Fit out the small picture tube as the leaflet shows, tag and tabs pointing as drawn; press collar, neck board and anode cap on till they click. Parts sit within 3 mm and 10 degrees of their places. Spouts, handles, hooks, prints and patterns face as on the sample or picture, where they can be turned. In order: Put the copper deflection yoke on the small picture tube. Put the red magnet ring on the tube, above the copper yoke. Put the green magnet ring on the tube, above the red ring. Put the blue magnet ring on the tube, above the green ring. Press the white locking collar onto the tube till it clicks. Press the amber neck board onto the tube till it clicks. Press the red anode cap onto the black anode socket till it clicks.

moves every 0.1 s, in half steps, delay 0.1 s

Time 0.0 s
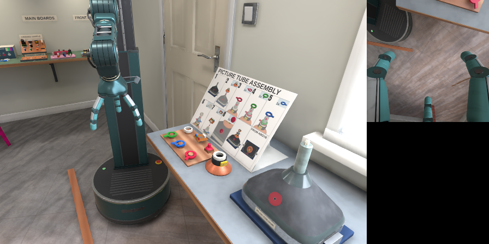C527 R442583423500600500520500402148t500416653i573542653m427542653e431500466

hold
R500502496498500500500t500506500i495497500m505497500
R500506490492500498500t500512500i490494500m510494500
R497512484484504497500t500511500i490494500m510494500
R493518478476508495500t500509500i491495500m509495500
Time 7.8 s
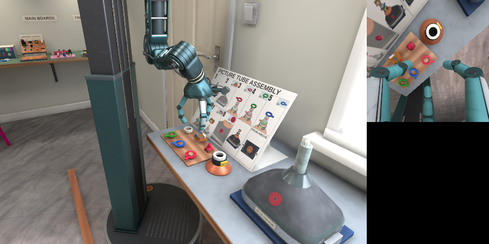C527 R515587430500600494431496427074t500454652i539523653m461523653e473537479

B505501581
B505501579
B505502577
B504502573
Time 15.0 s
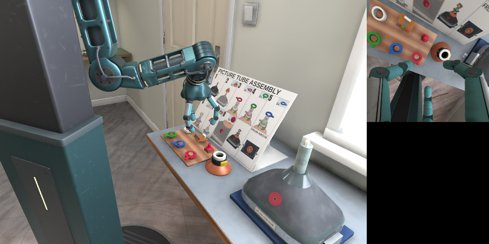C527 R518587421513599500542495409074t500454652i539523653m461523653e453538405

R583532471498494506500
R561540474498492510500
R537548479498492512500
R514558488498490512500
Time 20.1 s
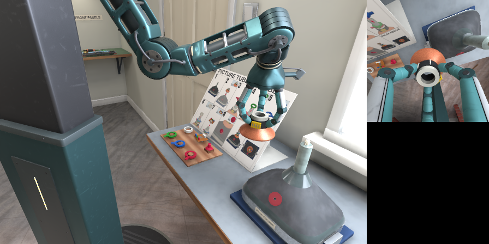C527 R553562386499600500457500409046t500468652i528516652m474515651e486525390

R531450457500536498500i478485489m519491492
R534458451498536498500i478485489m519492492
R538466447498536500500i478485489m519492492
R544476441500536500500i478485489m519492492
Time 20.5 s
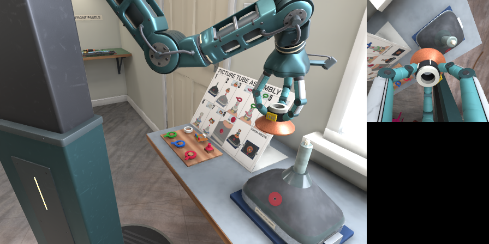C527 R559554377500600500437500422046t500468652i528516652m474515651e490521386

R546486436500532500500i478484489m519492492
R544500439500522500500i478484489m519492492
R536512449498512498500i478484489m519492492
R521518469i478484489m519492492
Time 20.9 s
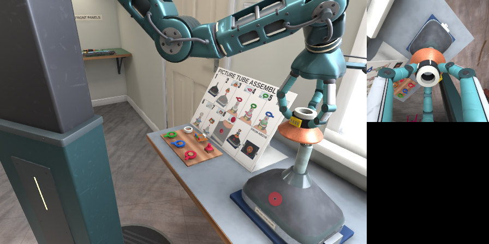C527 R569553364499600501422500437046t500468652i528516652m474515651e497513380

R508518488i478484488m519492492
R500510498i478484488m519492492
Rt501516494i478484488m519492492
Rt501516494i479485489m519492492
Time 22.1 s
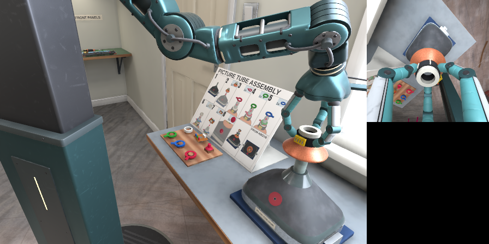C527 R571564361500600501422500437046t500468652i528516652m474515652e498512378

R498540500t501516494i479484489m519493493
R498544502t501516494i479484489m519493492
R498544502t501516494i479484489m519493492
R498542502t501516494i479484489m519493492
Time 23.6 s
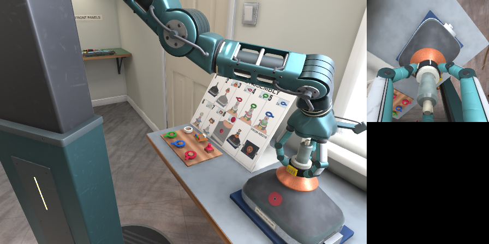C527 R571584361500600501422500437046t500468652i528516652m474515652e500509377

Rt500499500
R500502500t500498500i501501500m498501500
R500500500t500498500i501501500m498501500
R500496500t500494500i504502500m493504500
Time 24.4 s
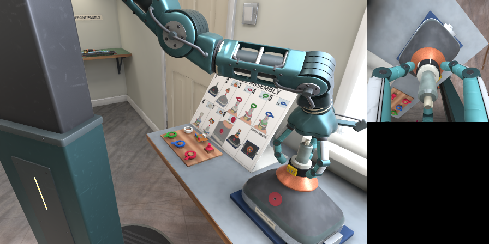C527 R571581361500600501422500437065t500459652i536521652m465520652e498511378

R500436500
R500424502
R490430510
R477448525
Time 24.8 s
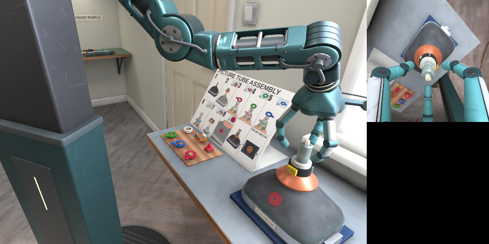C527 R571568361500600500422501437066t500458652i536521652m464521652e497512378

R457472545
R440490562
R430506572
R430516574
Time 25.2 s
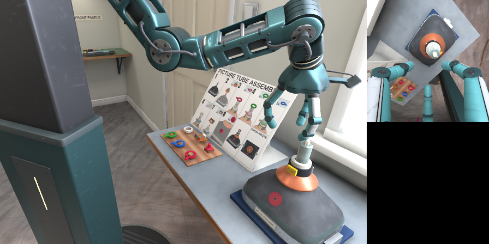C527 R561561372501600500422501437067t500458652i536521652m464521652e486524387

R432528572
R434536568
R434542566
R436548566
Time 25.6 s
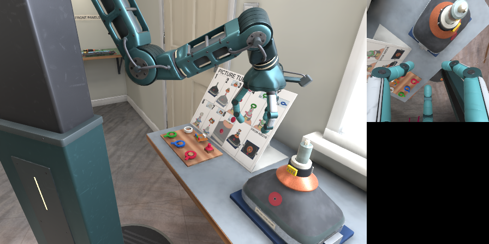C527 R546567388500600500422500437067t500458652i536521652m464521652e470533396

R438552566
R440554564
R440556562
R440558562
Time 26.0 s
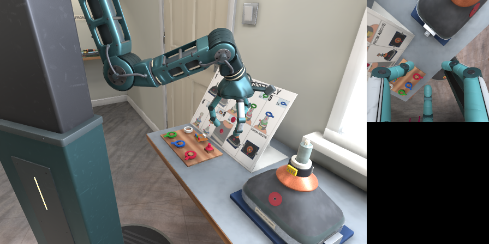C527 R532579402500600500422500437067t500458652i536521652m464521652e453538403

R440558562500500500500
R440558562
R442560560
R444564558
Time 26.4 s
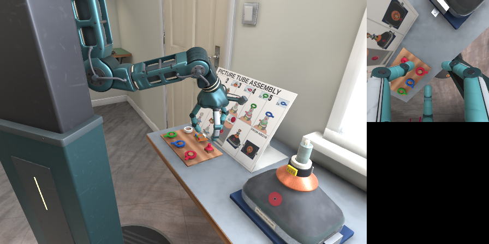C527 R519592415500600500422500438067t500458652i536521652m464521652e438538404

R450568554
R455572545
R469570531
R481560519
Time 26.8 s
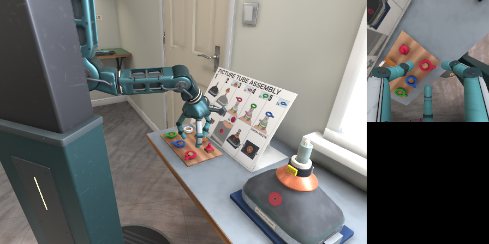C527 R508607426500600500422500437067t500458652i536521652m464521652e431538402

R492542510
R498526504
R500512500
hold
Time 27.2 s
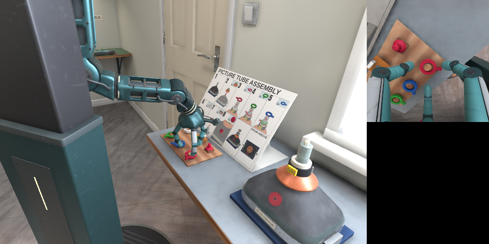C527 R507615428500600500422500437067t500458652i536521652m464521652e431538402

hold
R500508500500502500500t500502500i498499500m502499500
R500518500t500504500i496498500m504498500
R500522500500502500500
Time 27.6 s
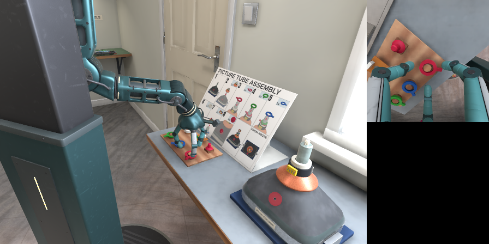C527 R506617427500600500421500438065t500459652i536521652m465520652e432538402

R500522500t500504500i496498500m504498500
R500520500t500504500i496498500m504498500
R500518500t500504500i496498500
R500512500t500504500i496498500m503498500
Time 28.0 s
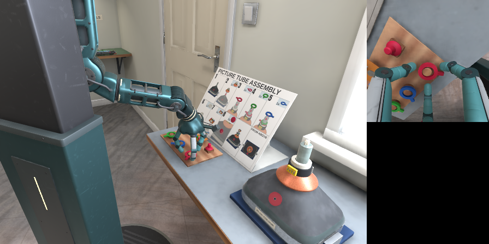C527 R506621427500600500421500439054t500464652i531518652m470518652e433538403

R500504500t500504500i496498500m503498500
Rt500504500i496498500m503498500
Rt500504500i496498500m503498500
Rt500504500i496498500m503498500
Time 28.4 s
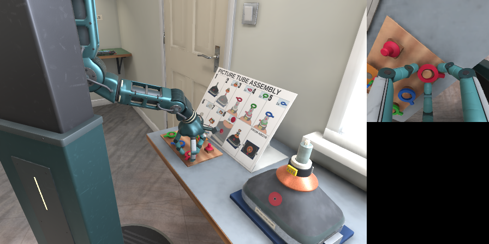C527 R506622427500600500421500439045t500469652i527515652m473516652e434538403

Rt500504500i496498500m503498500
Rt500499500i499500500m499500500
Rt500504499i494496498m506497498
Rt500509496i487493494m512493495
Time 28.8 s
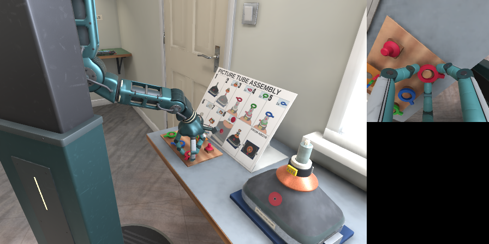C527 R506622427500600500421500439042t500471652i525514653m474515652e434538403

Rt500513495i483490492m516490493
Ri484491493
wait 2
R500502500
hold
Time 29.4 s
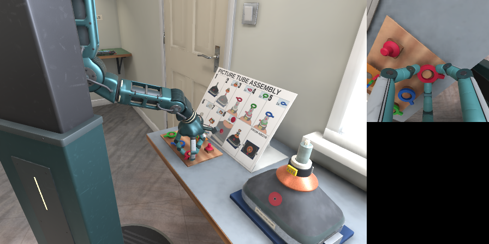C527 R506622427500600500421500439039t500472652i524514652m476514652e434538403

hold
R502488500
R504472498
R510454490500492500500
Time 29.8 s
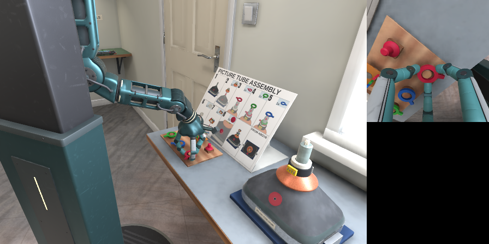C527 R507621427500600500421500439039t500472651i524514652m476514651e433538403

R515442481500478500500
R523442475500458500500
R529448471500442500500
R531454471500434500500
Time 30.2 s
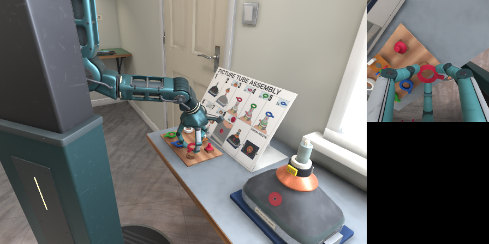C527 R510610424500600500433500426039t500472651i523514652m476514651e434538404

R531460471498432500500
R539462469498432498500
R549464466498434496500
R567466466496438488500
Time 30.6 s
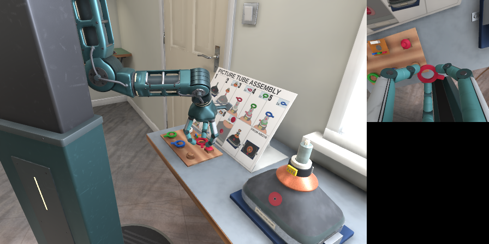C527 R517601417502600500476500403039t500472651i523514652m476514651e446538404

R583466465493442480500
R591468465489448476500
R595470467487450474500
R591472467481448475500
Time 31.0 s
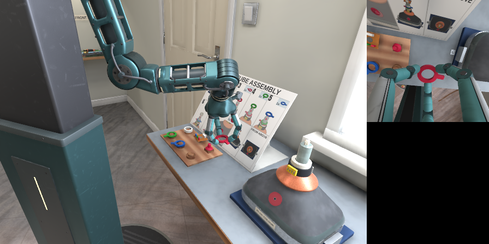C527 R534594410516599499520495402039t500472651i523514652m476514651e463535402

R585472465477444475500
R573474468475442479500
R561476468475440483500
R549478470474440489500
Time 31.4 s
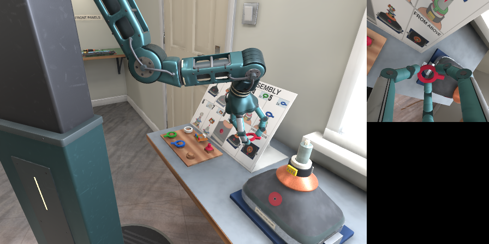C527 R554588402535594494555475420039t500472651i523514652m476514651e478530400

R541480469472440491500
R535480471472438495500
R529480471472438497500
R525478471472438499500
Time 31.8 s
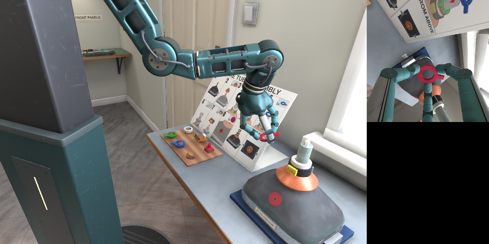C527 R563583396544590494581458459039t500472651i523514652m476514651e487525399

R521478471470440503500
R521476471470440505500
R519476471470438505500i486491494m514490494
R515476471472438507500m514490494
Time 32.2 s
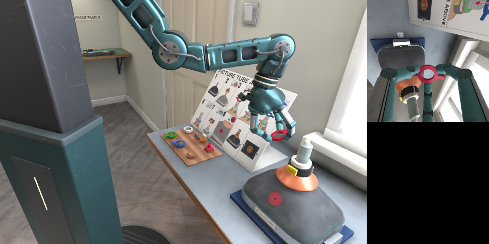C527 R568578389545589496589455509039t500472651i523514652m476514651e492521400

R513472472472440509500m514490494
R509470472472440513500m514490494
R507468472472440515500m514490494
R503468472473442519500m514490494
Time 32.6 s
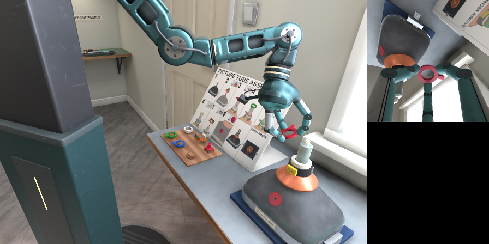C527 R571572382539592497573470561039t500472651i523514652m476514652e496518400

R497468472475442521500m514490494
R489468472479440525500m514490494
R483470471483442529500m514490494
R477476471489442532500m514490494
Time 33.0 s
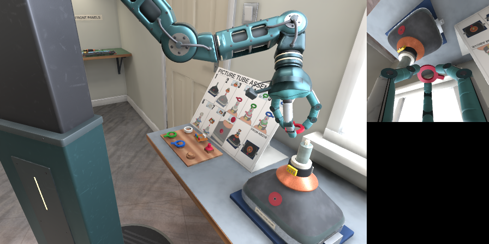C527 R570566377527596496546491588039t500472651i523514652m476514652e498517400

R475482473495442532500i486491494m514490494
R487490466501440528500i486491494m514490494
R503498460503442524500i486491494m514490494
R521508455502458514500i486491494m514490494
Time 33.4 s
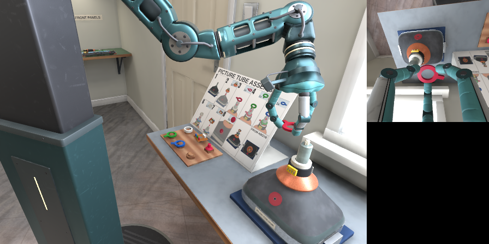C527 R566561369504600499499501600039t500472651i523514652m476514652e500515395

R533516457500478504500i486491494m514490494
R525522471500492500500i486491494m514490494
R512522490i486491494m514490494
R502514500i486491494m514490494
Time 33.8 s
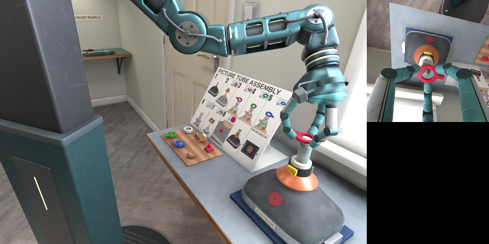C527 R571565361499600500484500599039t500472651i523514652m476514652e504510392

Ri486491494m514490494
Ri486491494m514490494
Ri486491494m514490494
R500500500500498500500i486491494m514490494
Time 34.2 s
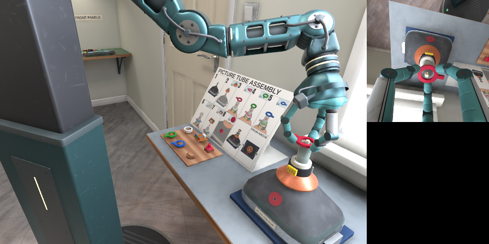C527 R571566361500600500484500599039t500472651i523514652m476514652e504510392

R502504498500494500500i486491494m514490494
R502506498500490500500i486491494m514490494
R500510500500492500500i486491494m514489494
R500516500500496500500i486491494m514489494
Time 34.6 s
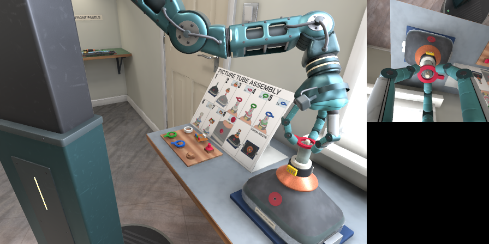C527 R572567361500600500479500598039t500472651i523514652m476514652e503511392

R500526500500498500500i486491494m514489494
R500530500i486491494m514489494
R500532500i486491494m514489494
R500532500i486491494m514489494
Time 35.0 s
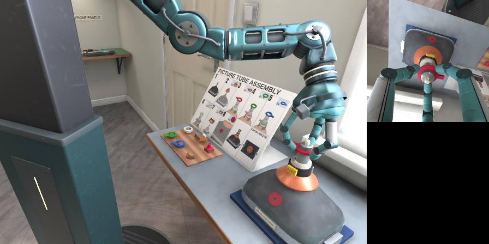C527 R572572361500600500478500597039t500472651i523514652m476514652e503511392

R500528500i486491494m514489493
R500520500i486491494m514489493
R500510500i486491494m514489493
Ri486491494m513489493
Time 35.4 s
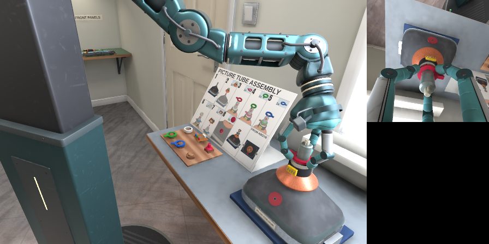C527 R572578361500600500478500597039t500472651i523514652m476514652e504510392

Ri486491494m513489494
Ri486491494m513489494
Rt500509497i489493495m510492495
R500502500t500503499i496498499m504497499
Rt500499500i501500500m499500500
Rt500499500i501501500
R500500500t500498500i501501500m499501500
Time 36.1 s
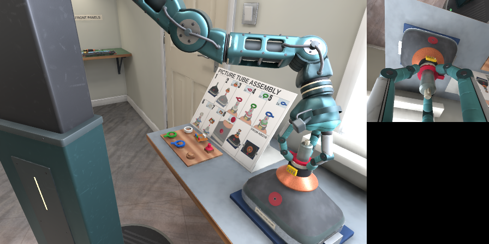C527 R572579361500600500478500597043t500470652i525515652m474515652e504510391

Rt500498500i502501500m498501500
R500498500t500494500i506503500m495503500
R500488500t500489500i510506500m491505500
R498476502m492505500
R498462502
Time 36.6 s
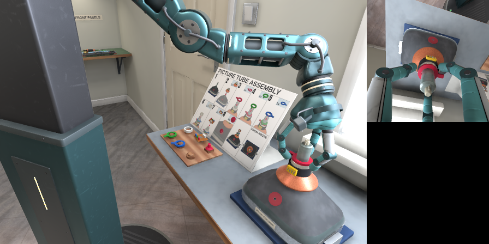C527 R572576361500600500478500597061t500461652i533519652m467519652e504510392

R498450500
R496442504
R490440512
R475454533
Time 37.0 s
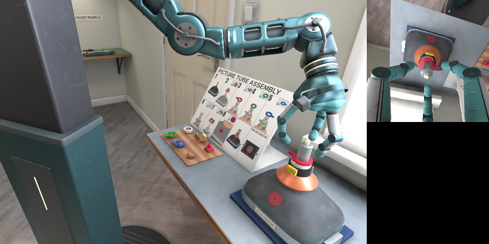C527 R571564362500600500478500597066t500459652i536521652m465520652e502512392

R456472555
R442492572500502500500
R436504578
R435514580500502502500
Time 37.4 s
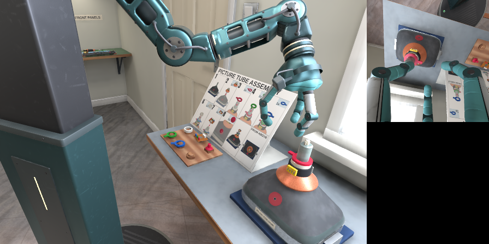C527 R561561374501600500478501598066t500459652i536521652m464520652e495519398

R437522580502502502500
R437528580502502502500
R436530578500502502500
R438532576
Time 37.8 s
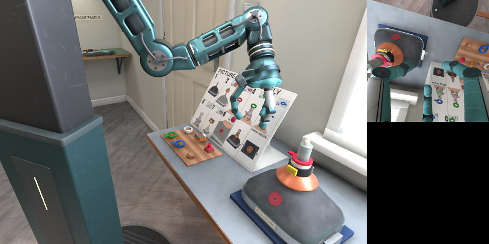C527 R547566391500600500480500598066t500459652i536521652m464521652e482528405

R440536578502502500500
R440538578
R442540578500500498500
R449540580500498496500
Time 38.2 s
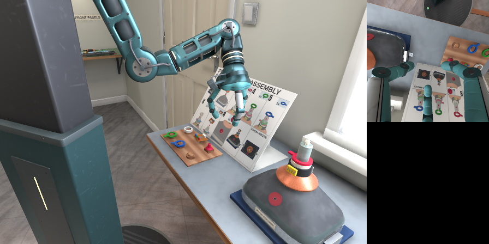C527 R534573408501600500481500598066t500459652i536521652m464521652e470533410

R453540584502496494500
R457540585506494492500
R457540585506494494500
R457540585506496496500
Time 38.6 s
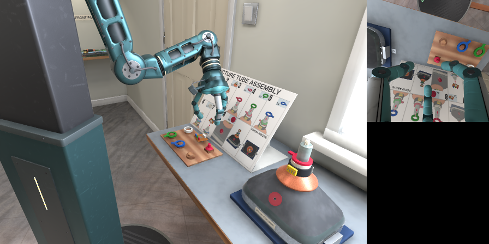C527 R524582426507600501478500597066t500459652i536521652m464521652e459536413

R455538586508498496500
R451538584508498498500
R447538580508500500500
R444538578508502502500
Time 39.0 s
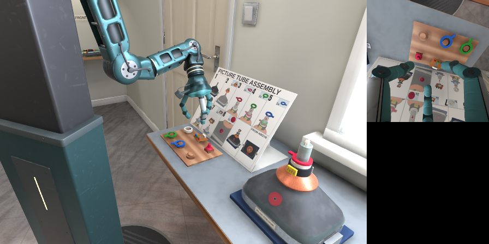C527 R513591445509599505476497597066t500459652i536521652m464521652e454537415

R442538576508502504500
R442540574506502504500
R442546566502504506500
R438552548498508508500
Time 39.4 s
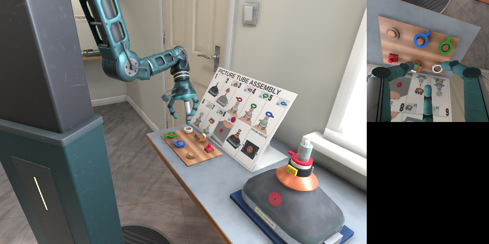C527 R500600461508599509478493597066t500459652i536521652m464521652e453536419

R437556530492510510500
R448552512488510510500
R466546497488508508500
R482534495
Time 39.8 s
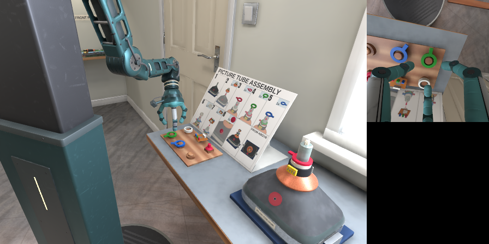C527 R488611466502600502486498599066t500459652i536521652m464521652e454535426

R494520498
R500510498500500502500
hold
hold
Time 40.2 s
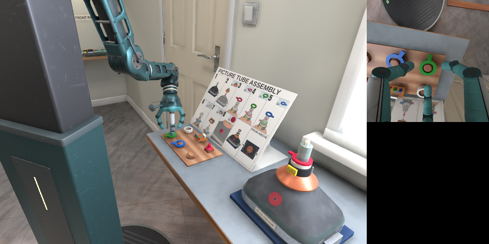C527 R486615465500600500487500599066t500459652i536521652m464521652e455534429

hold
R500508500t500504500i496498500m504498500
R500518500
R500520502i496498500
R500520502500502500500t500504500i496498500m504498500
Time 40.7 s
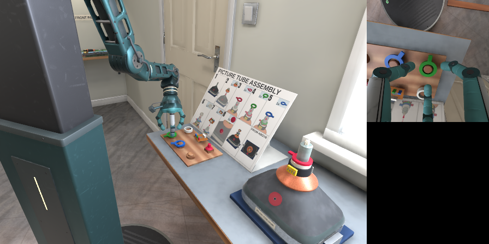C527 R486617465500600500486500599061t500461652i534519652m467519652e455533430

R500520500i496498500m504498500
R500520500t500504500i496498500
R500512500t500504500i496498500m504498500
Ri496498500m504498500
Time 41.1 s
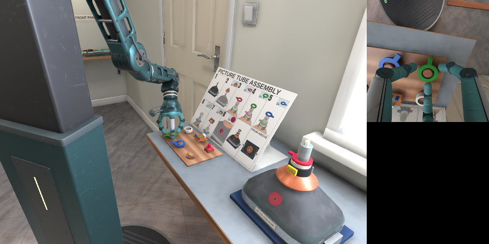C527 R486622466500600500487500599052t500465652i529517652m471517652e457532432

Rt500503500i496498500
Rt500503500i496498500m504498500
Rt500503500i496498500m504498500
Rt500503500i499499500
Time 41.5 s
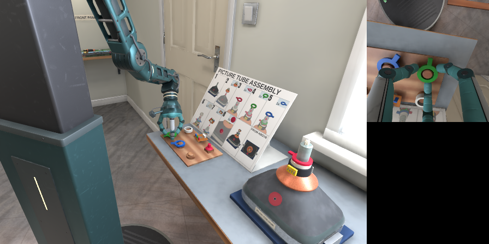C527 R486622466500600500487500599043t500470652i525514652m475515652e457532432

Rt500503499i495497498m505497498
Rt500508497i488493495m511494495
Rt500512495i483490492m516491492
Rm515491493
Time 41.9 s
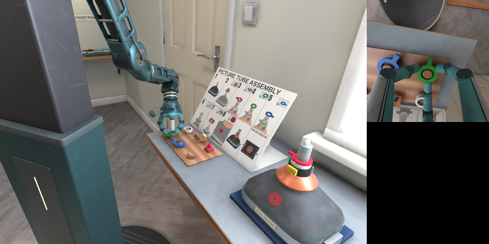C527 R486622466500600500487500599040t500471652i524514652m476514652e457532432

R500498500t500511496
R502488500i485491493
R504478498
R510464494502498498500
